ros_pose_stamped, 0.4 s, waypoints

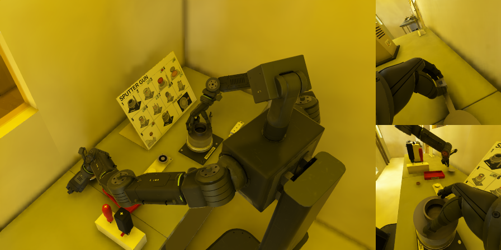R 447 -92 143, -55 27 -79, 44 90 0, 80, tips 13 -7 104, 20 85 105, 5 86 105, -8 34 55, -18 33 50. L 622 463 45, 39 10 -91, 24 -97 0, 17, tips 13 -24 104, 20 -54 105, 5 -54 105, -8 -33 49, -18 -33 44. Base. Camera -237 588 1249, 50 -44 -75, -66 -75 0
right_pose: {position: {x: 0.4471, y: -0.0915, z: 0.1434}, orientation: {x: -0.213, y: -0.921, z: -0.074, w: 0.317}}
right_gripper: {position: 0.0802}
right_thumb: {thumb_x: 0.0125, thumb_y: -0.0072, thumb_z: 0.1042}
right_index: {index_x: 0.0200, index_y: 0.0853, index_z: 0.1053}
right_middle: {middle_x: 0.0054, middle_y: 0.0859, middle_z: 0.1054}
right_ring: {ring_x: -0.0083, ring_y: 0.0337, ring_z: 0.0553}
right_little: {little_x: -0.0176, little_y: 0.0330, little_z: 0.0497}
left_pose: {position: {x: 0.6219, y: 0.4625, z: 0.0449}, orientation: {x: -0.971, y: -0.119, z: -0.205, w: 0.025}}
left_gripper: {position: 0.0175}
left_thumb: {thumb_x: 0.0126, thumb_y: -0.0241, thumb_z: 0.1041}
left_index: {index_x: 0.0197, index_y: -0.0539, index_z: 0.1049}
left_middle: {middle_x: 0.0046, middle_y: -0.0544, middle_z: 0.1048}
left_ring: {ring_x: -0.0080, ring_y: -0.0335, ring_z: 0.0490}
left_little: {little_x: -0.0176, little_y: -0.0331, little_z: 0.0440}
base: {forward: 0.0000, left: 0.0000, turn_left: 0.000}

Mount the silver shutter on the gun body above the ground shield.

right_pose: {position: {x: 0.4578, y: -0.0984, z: 0.1648}, orientation: {x: -0.213, y: -0.921, z: -0.074, w: 0.317}}
right_gripper: {position: 0.0763}
right_thumb: {thumb_x: 0.0125, thumb_y: -0.0032, thumb_z: 0.1042}
right_index: {index_x: 0.0200, index_y: 0.0823, index_z: 0.1053}
right_middle: {middle_x: 0.0054, middle_y: 0.0838, middle_z: 0.1054}
right_ring: {ring_x: -0.0083, ring_y: 0.0337, ring_z: 0.0549}
right_little: {little_x: -0.0174, little_y: 0.0331, little_z: 0.0498}
left_pose: {position: {x: 0.6188, y: 0.4544, z: 0.0549}, orientation: {x: -0.976, y: -0.077, z: -0.205, w: 0.016}}
left_gripper: {position: 0.0020}
left_thumb: {thumb_x: 0.0144, thumb_y: -0.0380, thumb_z: 0.1001}
left_index: {index_x: 0.0189, index_y: -0.0478, index_z: 0.1031}
left_middle: {middle_x: 0.0048, middle_y: -0.0481, middle_z: 0.1027}
left_ring: {ring_x: -0.0081, ring_y: -0.0342, ring_z: 0.0482}
left_little: {little_x: -0.0178, little_y: -0.0348, little_z: 0.0425}
base: {forward: 0.0001, left: -0.0001, turn_left: 0.000}
